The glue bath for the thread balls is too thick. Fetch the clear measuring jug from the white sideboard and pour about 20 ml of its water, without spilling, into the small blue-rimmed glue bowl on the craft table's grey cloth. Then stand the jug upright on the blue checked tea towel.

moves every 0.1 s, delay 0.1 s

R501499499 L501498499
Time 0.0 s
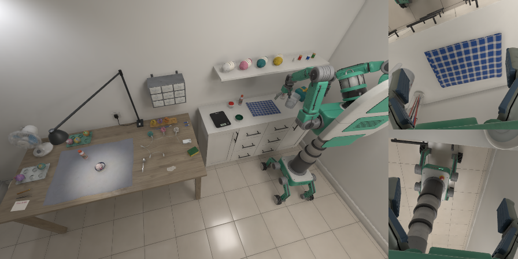C550 R792760571500600500599500511116e844657525 L701756559500600500401500489116e701650491

L502502502500497497500
L503508508500493493500
L504514514499489489500
L505518519498486485500
L507523523496482481500
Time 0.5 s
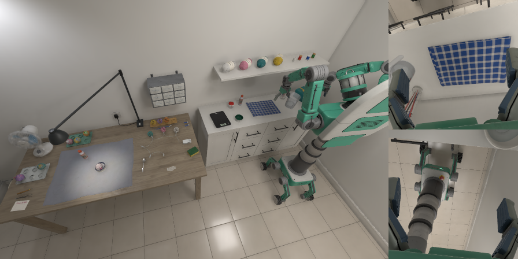C550 R792760571500600500599500511116e844657525 L703761565515599499404514474116e693654499

L509526527495479478500
L512528529493478477500
L514528529492479477500
L518528530490480477500
L520527530488481476500
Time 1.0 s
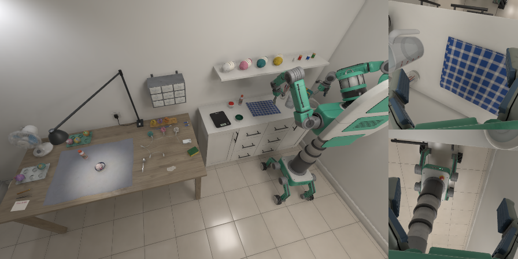C550 R792760571500600500599500511116e844657525 L709777580553584499433541438116e672672519

L524527530486482476500
L526527531485483476500
L530527532483484476500
L532527532482486476500
L535527532481488476500
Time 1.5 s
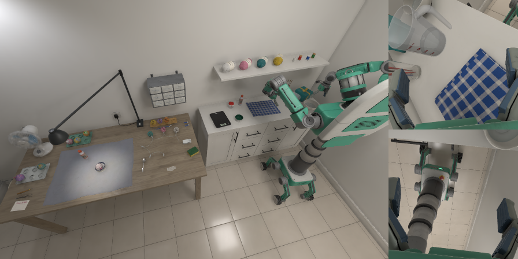C550 R792760571500600500599500511116e844657525 L722792597584554498474538411116e663702539

L538527532480489476500
L537525530481491478500
L535522527482493480500
L530517522485495483500
L525513517488497486500
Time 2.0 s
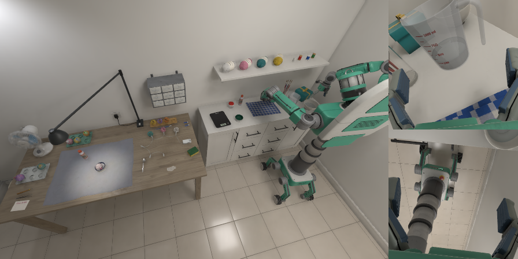C550 R792760571500600500599500511116e845656525 L739806613598519499497510401116e673737552

L519509512492498490500
L515506508494499493500
L509502504497499496500
L505499501499499498500
hold
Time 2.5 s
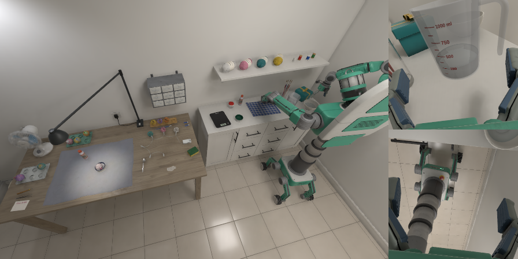C550 R792760571500600500599500511116e844656525 L744809617600507499499500400116e679749554

L501498499
hold
hold
L506499498
L513500498
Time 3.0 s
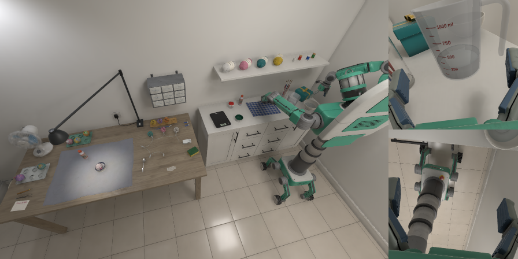C550 R792760571500600500599500511116e844657525 L745809617600507499499500400116e680749554

L521501498
L526502498
L531503498
L536504498
L535503498500501500500
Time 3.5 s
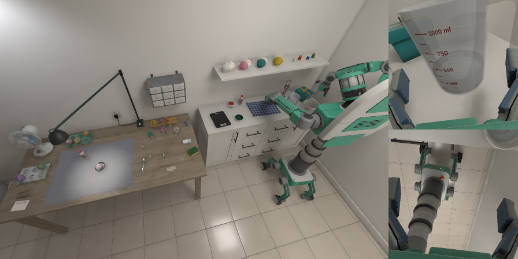C550 R792760571500600500599500511116e844657525 L759812617600507499499500400116e687751556

L529502498
L522501498
L516501498
L511500499
L507499499
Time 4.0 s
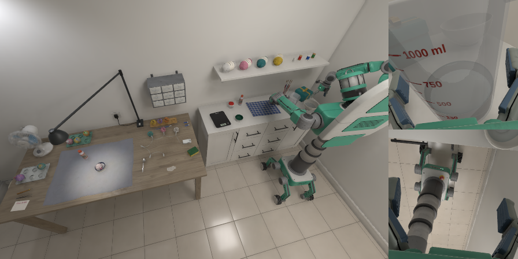C550 R792760571500600500599500511116e844657525 L770813616600507498498500400116e693753557

hold
hold
hold
hold
hold
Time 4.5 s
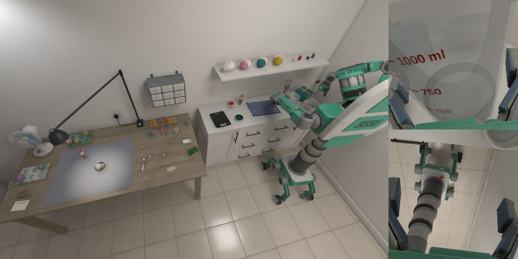C550 R792760571500600500599500511116e844657525 L771813616600507498498500400116e693753557

L501498498
L501497498
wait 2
L500498498
hold
L500498499500500500474
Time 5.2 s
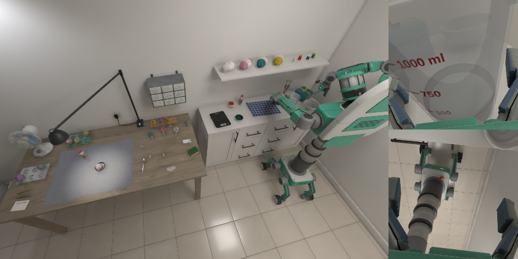C550 R792760571500600500599500511116e844657525 L771813616600507498498500400116e693753557

hold
hold
hold
hold
hold
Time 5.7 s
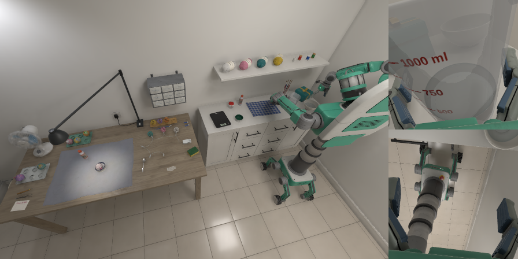C550 R792760571500600500599500511116e844657525 L771813616600507498498500400109e693753557

hold
hold
L500489498
R500499499 L498479497
R499502502501497501500 L491469495501498500500
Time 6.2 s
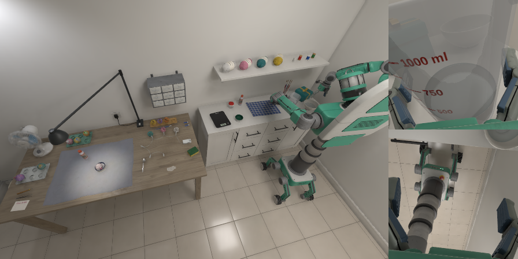C550 R792760571500600500599500511116e844657525 L770810616600507499499500400109e691749557

R497506506503494502500 L482468492500496500500
R494509510504491503500 L469472488500492500500
R492512513504489504500 L458479484500489500500e452470483
R491515516505487505500 L451484481500487500500e448477478
R490517518506486506500 L450488481500487500500e450483474
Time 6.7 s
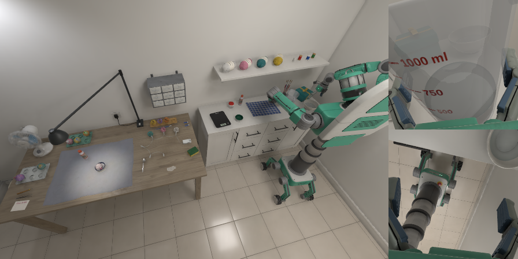C550 R789766578494600505596505528116e844660532 L753798610599508515515500401109e669733550

R490518519506485506500 L450489480500487499500e452489471
R491518520506485506500 L450489480500487500500e455489468
R491518520506485506500 L451488481500487500500
R491518519507485506500 L453489481500488500500
R491518519507485506500 L457491482500489500500
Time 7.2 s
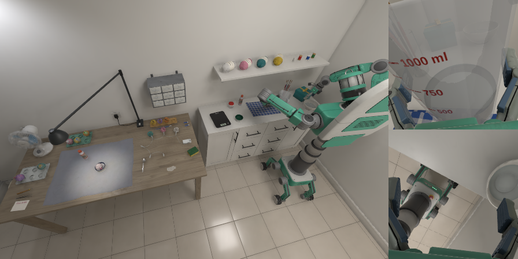C550 R783777589481597512584510554116e846669543 L726793600592508539539500408109e644726531

R491518519506485506500 L462492485501490500500
R491518519506485506500 L469493488501492500500
R492517519506485506500 L477494491500494500500
R493516517506487505500 L484495493500495500500
R494514515505489505500 L490496495
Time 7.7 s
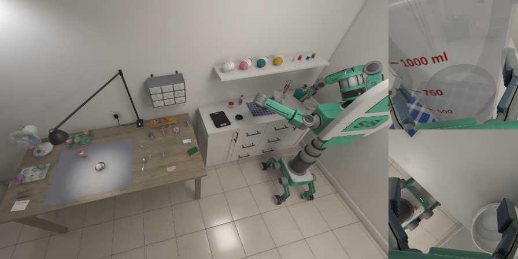C550 R778787599468593515565510575116e850680555 L710791594585508552552500414109e632725516

R495510512504491504500 L496496497500499499500
R496508509503492503500
R497505505503494502500
R499503503
R500500501501499501500 L501497498
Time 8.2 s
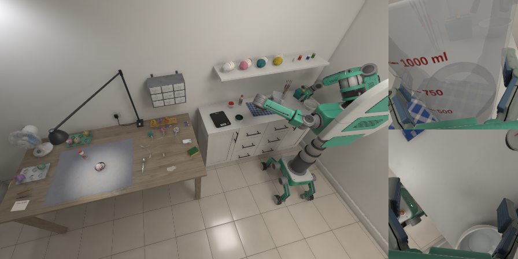C550 R775792604462591515554509583116e852687561 L709791594585507552552500415109e631726515

hold
hold
hold
hold
hold
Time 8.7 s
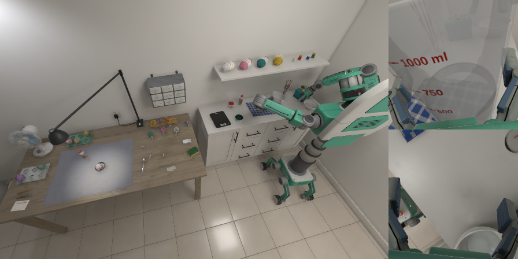C550 R775792604461591515554509584116e852688561 L709791594585507552552500415109e631726515

R502497498
R502497497
L502497499
hold
hold
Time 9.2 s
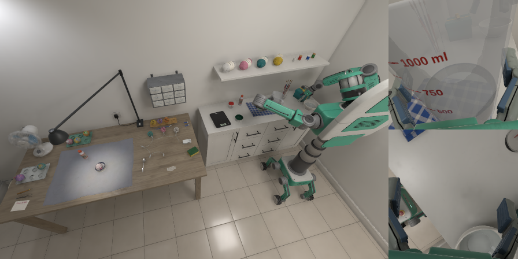C550 R775791604461591515554509584116e852687561 L709791594585507552552500415109e631725515

L501498499
B499502500
B496506501
B493512501
B490518502
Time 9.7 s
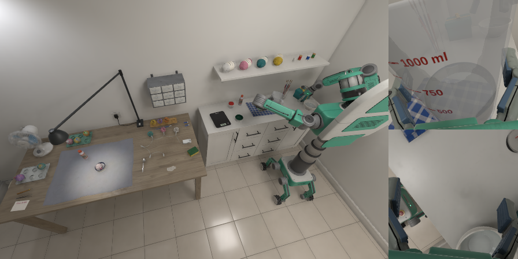C550 R774792602461591515554509584116e850687559 L708791592585508552553500415109e629726513

B486523502
B482528503
B479533503
B477538504
B474543504
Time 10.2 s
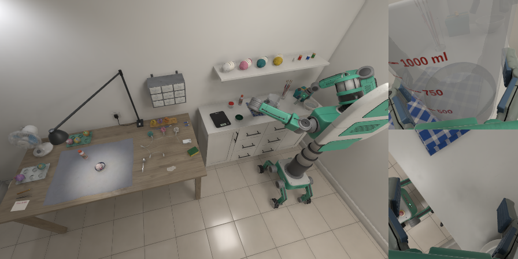C550 R760791592461591515553509584116e838687551 L694791582584507553553500415109e618726504

B472547504
B469550505
B467553506
B465557506
B464559506
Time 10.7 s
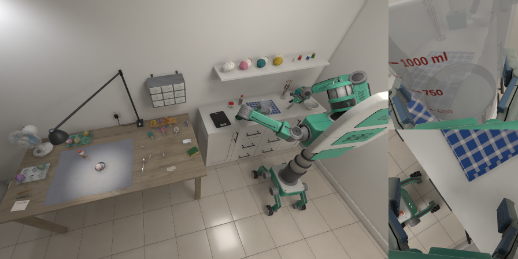C550 R730791571461591514551509585116e808687530 L665791559583507555555500417109e589726477

B463561506
B462563506
B461565506
B460565507
B460564507
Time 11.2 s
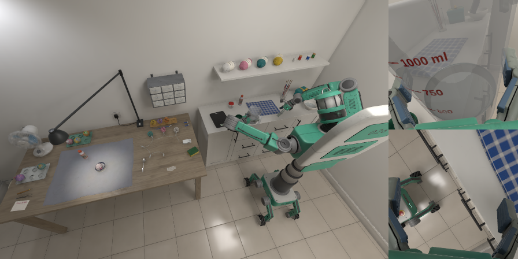C550 R697791545460591513549509586116e776687506 L632791532582507557557500418109e558726449

B461564506
B462563506
B462562506
B463559506
B465557506
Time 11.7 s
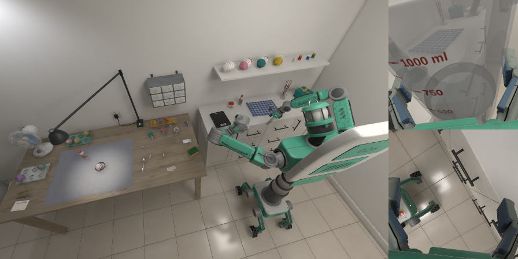C550 R668791522460591512548509587116e751687487 L603791507581507558559499419109e534726426

B467554506
B469551505
B471547505
B474543505
B476539504
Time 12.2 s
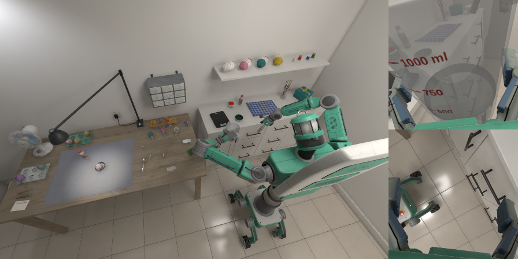C550 R640791498460591512546509588116e721687463 L575791482579507560560500420109e505725396

B479534503
B482529503
B486524503
B489518502
B492513501
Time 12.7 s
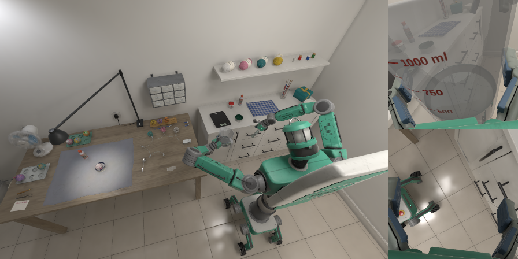C550 R626791486460591511545509589116e708688452 L561791469579507561561500421109e493725383

B496507500
B499503500
B500503500
B500508500
B500513500
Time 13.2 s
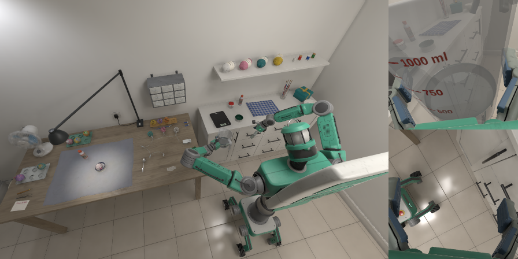C550 R624791485459591511545509589116e705688450 L560791468579508561561500421109e490725381

B500518500
B499523500
B499527500
B499531500
B499534500
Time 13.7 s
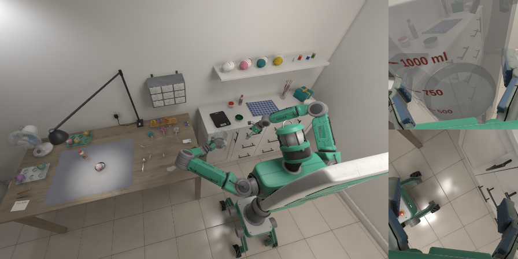C550 R611791481460591511545509589116e692687447 L547791464579507561561500421109e478726378

B499539500
B499542500
B499546500
B499550501
B499554501
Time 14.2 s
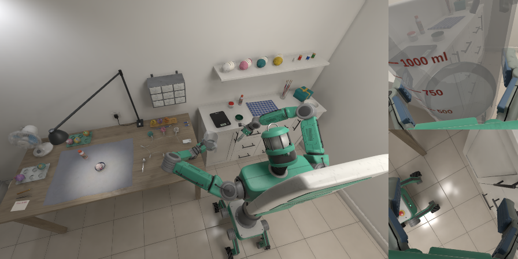C550 R589791476459591511545509589116e670687441 L525791459579507561561500421109e455726372

B499557500
B499560500
B499564500
B498566500
B498568500
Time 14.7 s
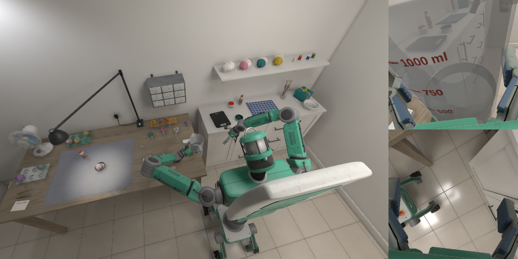C550 R558791468460591511545509589116e639687433 L493791451579507561561500421109e424726364

B498570501
B498572501
B498574500
B499575500
B499576500
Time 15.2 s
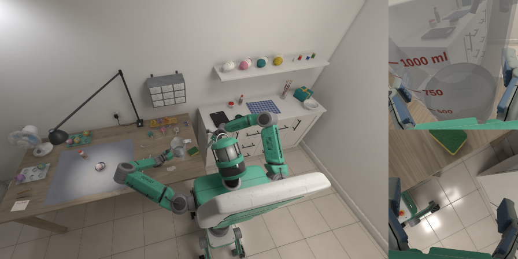C550 R524791459460591511544509589116e609687426 L460791442579507561561500421109e395726356

B498577500
B498578500
B498578501
R501498499 B498578501
B498578500
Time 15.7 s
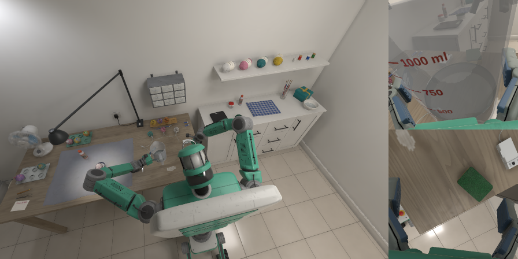C550 R480791448460591511544509589116e561687414 L416791431579507561562500421109e347726344

B498577500
B498576501
B498575501
B499574500
B499573500
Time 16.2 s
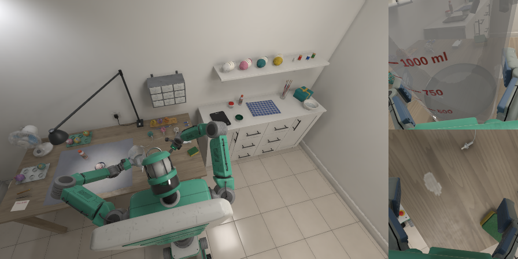C550 R445791439460591511544509589116e530687406 L380791422578507562562500421109e316726336

B499571500
B498568500
B498565500
B498563501
B499561501
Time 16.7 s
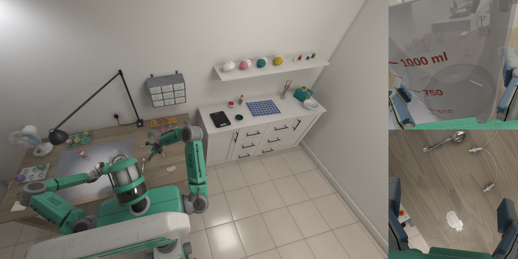C550 R406791429460591511544509589116e488687395 L342791412578507562562500421109e274726325

B499558500
B499555500
B499551500
B499547500
B499543500
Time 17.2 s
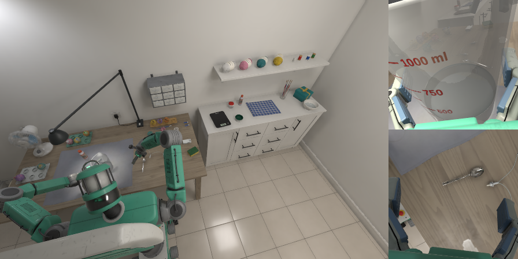C550 R379791422460591511544509589116e461687389 L314791405578507562562500421109e246725318

B499539500
B499535500
B499531500
B499527501
B499523501
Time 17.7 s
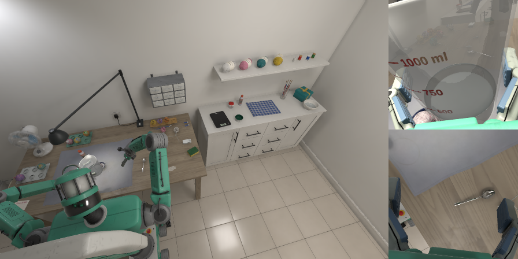C550 R361791418460591511544509589116e444687384 L297791400578507562562500421109e229725314

B500519500
B500514500
B500509500
hold
hold
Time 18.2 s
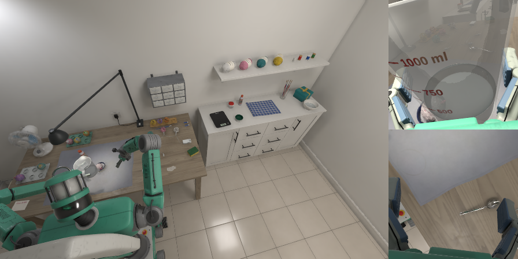C550 R355791416460591511544509589116e438687383 L290791399578507562562499421109e223725312

hold
hold
hold
hold
L502501499498500499500
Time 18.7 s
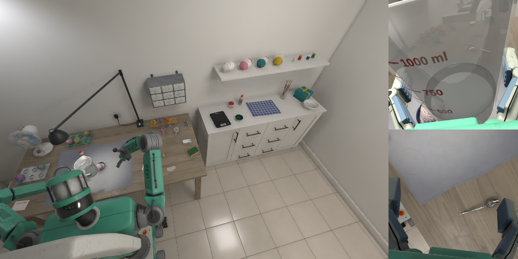C550 R355791416460591511544509589116e437687382 L291791399578507562562500421109e223726312

L505505500495500497500
L508508501492500496500
L509510502489500495500
L510514502486500495500
L511516502485500494500
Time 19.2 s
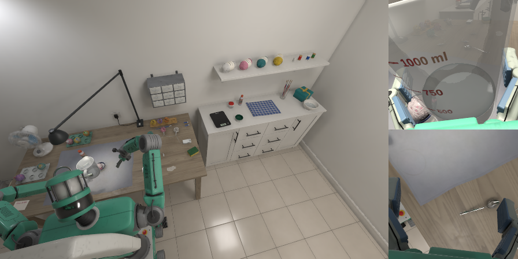C550 R355791416460591511544509589116e437687382 L294797400579511560561482423109e225726317

L510516501485500494500
L509516501484500493500
L508515501484500493500
L508514502484500494500
L507515501484500494500
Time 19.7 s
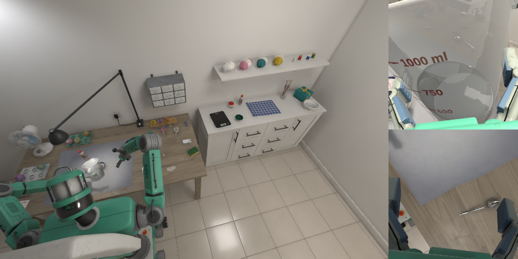C550 R355791416460591511544509589116e437687382 L298806401581518555557453432109e231728326

L506515501484500493500
L505513501484500493500
L504512502484500494500
L503511501486500495500
L503509501488499495500
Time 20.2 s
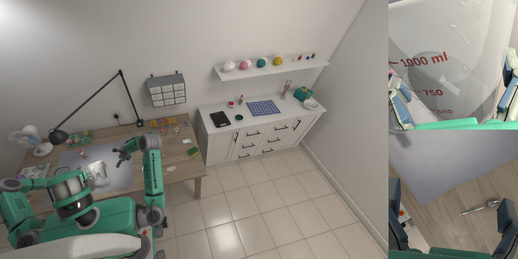C550 R355791416460591511544509589116e437687382 L300814403584524549549430449109e237729334

L501506501490499496500
L501503500491500496500
L501501500493500497500
L501501500495500498500
L501500500497500499500
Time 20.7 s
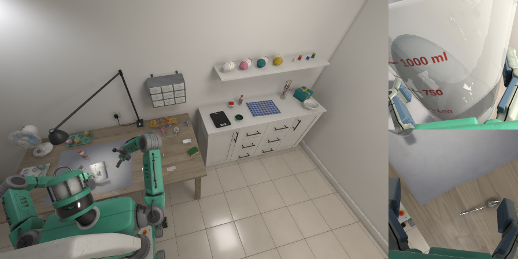C550 R355791416460591511544509589116e437687382 L300818403585525546545420461109e240730338

L501499499497500499500
L501498499498500499500
hold
L501498499
hold
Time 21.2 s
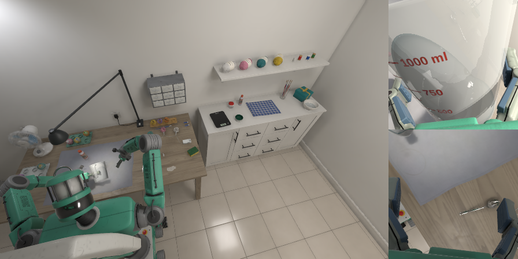C550 R355791416460591511544509589116e437687382 L300818403586525545544418463109e240730338

hold
hold
hold
hold
hold
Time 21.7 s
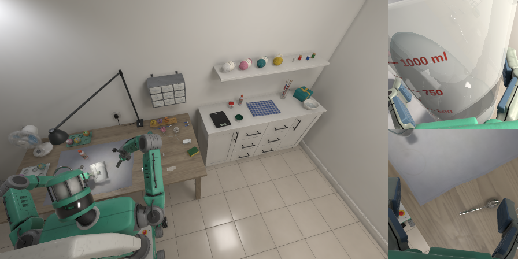C550 R355791416460591511544509589116e437687382 L300818403586525545544418463109e240730338

hold
hold
L502497499499500500500
L503496499
L503496499498500499500
